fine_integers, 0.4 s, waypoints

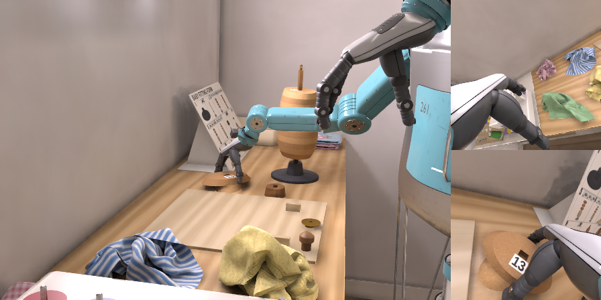R 458 -614 804, 10 18 -98, 44 -89 -12, 96, tips 15 -15 121, 21 105 124, 4 107 124. L 409 319 1169, 0 0 -100, -100 0 0, 96, tips 15 12 123, 21 -106 124, 4 -106 125. Base. Camera 685 982 1289, -13 -96 -24, -99 13 2
45782,-61361,80441,-29017,-6666,-2123,9600,1516,-1468,12095,2113,10451,12399,421,10733,12421,40903,31933,116873,22213,-22211,-20,9600,1516,1198,12310,2121,-10566,12424,410,-10620,12530,0,0,0

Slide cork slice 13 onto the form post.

45781,-61368,80454,-29024,-6666,-2119,9335,1506,-727,12378,2113,9709,12521,422,9872,12515,40919,31907,116872,22213,-22210,-21,9600,1514,1197,12310,2122,-10566,12424,410,-10620,12530,10,-1,-1
